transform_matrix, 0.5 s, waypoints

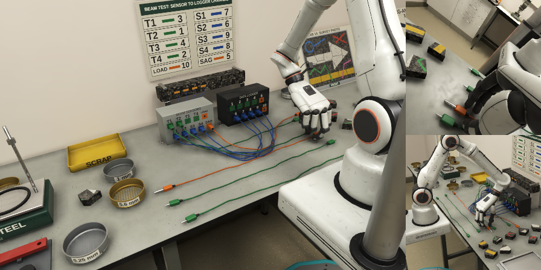R 402 -160 23, -1 -3 -100, -100 -3 1, 20, tips 21 45 177, 34 87 178, 9 87 178, -14 57 93, -30 55 85. Base. Camera -234 552 539, 80 -34 -49, -44 -90 -9
matrix: 0.033 -0.999 -0.007 0.402 -0.999 -0.032 -0.032 -0.160 0.032 0.008 -0.999 0.023; gripper: 0.020; thumb: 0.021 0.045 0.177; index: 0.034 0.087 0.178; middle: 0.009 0.087 0.178; ring: -0.014 0.057 0.093; little: -0.030 0.055 0.085
base: 0.000 0.000 0.000

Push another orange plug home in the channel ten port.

matrix: 0.033 -0.999 -0.004 0.406 -0.999 -0.033 -0.034 -0.181 0.034 0.005 -0.999 0.020; thumb: 0.021 0.046 0.177; little: -0.030 0.056 0.085
